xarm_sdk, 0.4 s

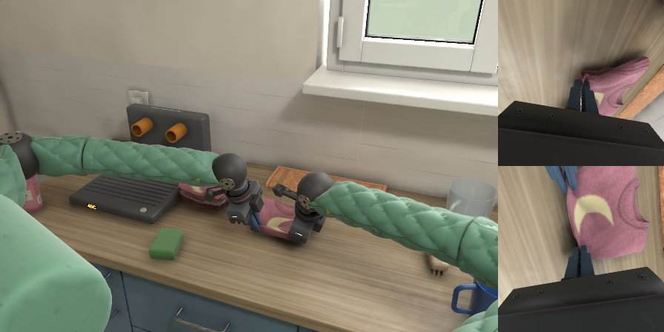R 802 -78 29, 33 31 -89, 94 0 35, 3. L 806 38 29, 35 -17 -92, 94 0 35, 5. Camera -114 -372 744, 80 37 -47, 41 -91 -2
right.set_servo_cartesian([801.6, -78.2, 29.2, 158.5, -16.7, 96.4])
right.set_gripper_position(22)
left.set_servo_cartesian([805.6, 37.7, 28.7, 159.2, 9.3, 86.7])
left.set_gripper_position(35)

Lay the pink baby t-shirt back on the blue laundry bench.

right.set_servo_cartesian([799.7, -78.5, 27.4, 158.9, -16.8, 96.4])
right.set_gripper_position(0)
left.set_servo_cartesian([803.3, 37.1, 27.5, 159.7, 9.2, 86.7])
left.set_gripper_position(31)
